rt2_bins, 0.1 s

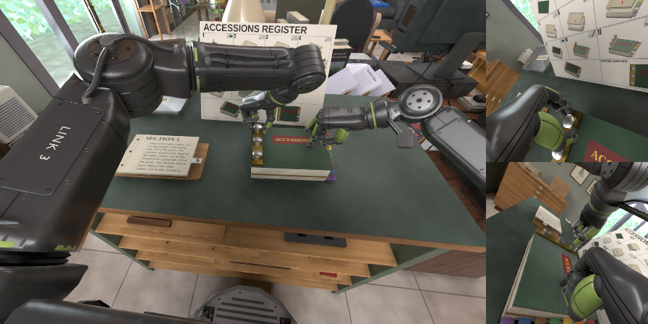R 497 -130 69, 7 35 -93, 19 92 36, 0, tips 21 44 80, 17 49 125, 6 44 75, -10 40 66, -20 34 61. L 538 17 81, 0 1 -100, -59 -81 -1, 24, tips 16 -27 124, 24 -67 126, 6 -66 125, -11 -43 56, -22 -42 51. Base. Head 7 49. Camera 98 7 430, 65 8 -75, 12 -99 0

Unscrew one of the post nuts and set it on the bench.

0 128 128 128 128 128 128 255 128 128 128 128 128 128 128 128 128 128 128 128 128 128 128 127 128 128 126 128 85 183 128 128 128 128 127 128 128 128 128 128 128 128 128 128 128 128 128 128 128 128
